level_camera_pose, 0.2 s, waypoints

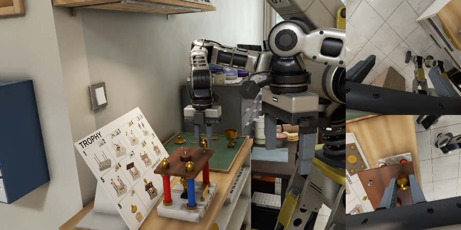R 79 351 962, 0 100 2, 93 0 -36, 24. L 196 230 542, 0 100 0, -18 0 98, 110. Base. Camera 535, -2 25 97, 100 6 0
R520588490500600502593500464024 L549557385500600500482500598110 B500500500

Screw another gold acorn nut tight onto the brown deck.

R520590490500600502593501464016
